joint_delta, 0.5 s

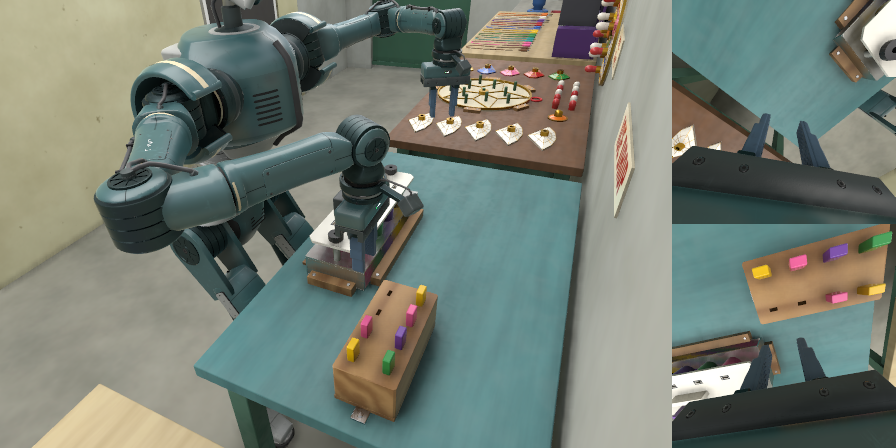R joints 90 58 -88 115 -88 92 -123, 408 -240 152, -1 1 -100, -1 -100 -1, 36. L joints 103 73 -94 117 97 -96 -18, 384 330 194, 0 1 -100, -88 -47 0, 38. Torso joints 372. Base. Camera 645 -785 627, -38 73 -57, 90 43 -5

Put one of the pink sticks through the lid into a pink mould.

R484559497373482490314500 B500500500
